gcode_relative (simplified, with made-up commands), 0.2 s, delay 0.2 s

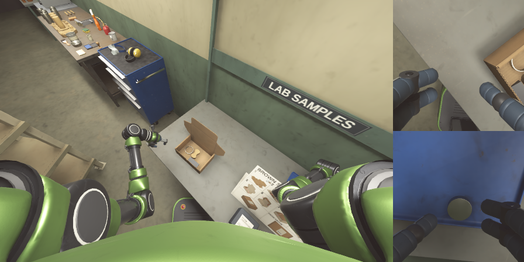R 258 -737 74, 0 0 -100, 54 84 -1, 46, tips 0 -31 145, 12 32 146, -12 32 146. L 490 243 186, 15 -8 -99, 7 -99 10, 44, tips 0 31 146, 12 -30 146, -12 -30 147. Base. Head 0 58. Camera 101 -2 974, 53 0 -85, 0 -100 0

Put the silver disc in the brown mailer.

T1 G91 G1 X0.5 Y-0.3 Z-16.5 A0.0 B0.0 C0.0 S48.9
T2 G91 G1 X0.2 Y-0.3 Z0.0 A0.0 B0.0 C0.0 S44.0
